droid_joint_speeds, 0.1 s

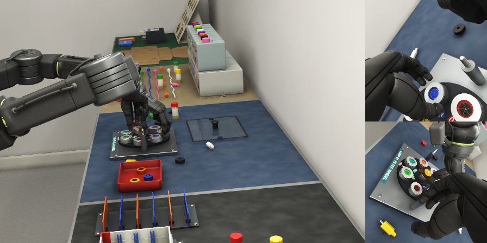R joints 116 40 -112 108 95 -44 21, 521 -67 114, 0 0 -100, 68 74 0, 29, tips 12 19 105, 20 61 105, 5 61 105, -8 34 55, -18 32 50. L joints 95 19 -100 71 98 -47 -1, 629 -3 52, 0 0 -100, -63 78 0, 38, tips 14 -13 105, 20 -64 106, 5 -64 105, -9 -36 48, -18 -35 44. Torso joints 625. Base. Camera -232 -1489 604, 52 80 -29, 83 -56 -7

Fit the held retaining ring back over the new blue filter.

[0.00, 0.00, 0.00, 0.00, 0.00, 0.00, 0.00, 0.64, 0.000, 0.000, 0.000, 0.000, 0.000, 0.000, 0.000, 0.000, 0.000, 0.000, 0.000, 0.000, 0.000, 0.000, 0.000, 0.00, 0.01, 0.00, 0.01, 0.00, 0.00, 0.00, 0.54, 0.000, 0.000, 0.000, 0.000, 0.000, 0.000, 0.000, 0.000, 0.000, 0.000, 0.000, 0.000, 0.004, 0.002, 0.011, 0.000, 0.000, 0.000, 0.00]
